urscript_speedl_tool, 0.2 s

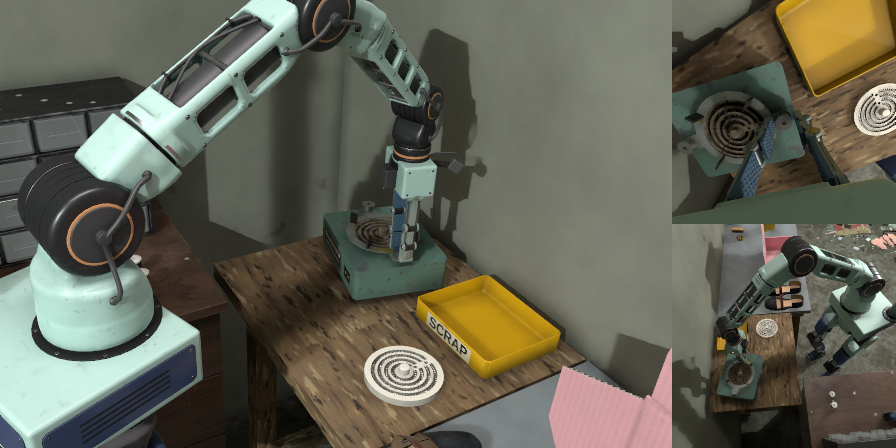R 153 680 1086, 0 100 0, 28 0 -96, 35. Base. Camera 792, 2 51 86, 100 -5 0

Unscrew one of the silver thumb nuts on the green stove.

speedl(in_tool([0.000, -0.002, 0.004, 0.00, 0.00, 2.23]), a=5)
rq_move(190)
set_base([0.000, 0.000, 0.00])
